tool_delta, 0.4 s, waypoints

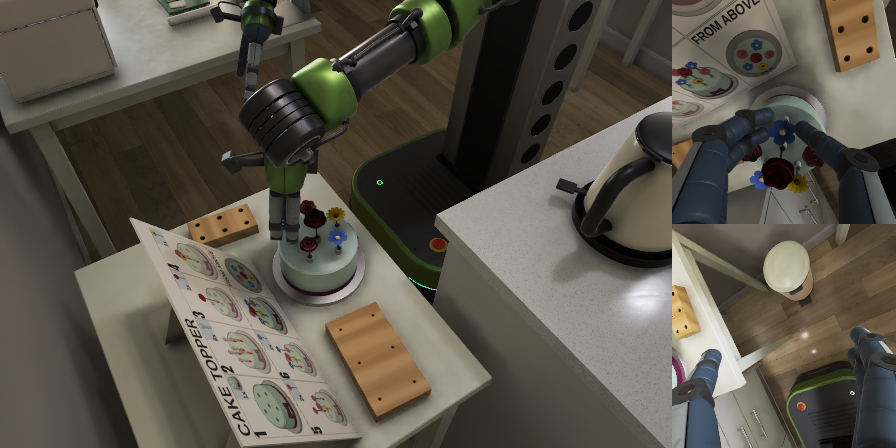R -172 623 878, -24 92 -31, -17 27 95, 126, tips 0 -75 146, 12 74 147, -12 74 147. L -76 614 519, -7 99 -9, 0 9 100, 23, tips 0 20 145, 12 -19 147, -12 -22 147. Base. Camera 730, 0 77 64, 100 0 0

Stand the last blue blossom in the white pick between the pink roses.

R499500500500500500500i500500500m500500500 L500500499500500500505t500503500i500496500m500497500 B500500500
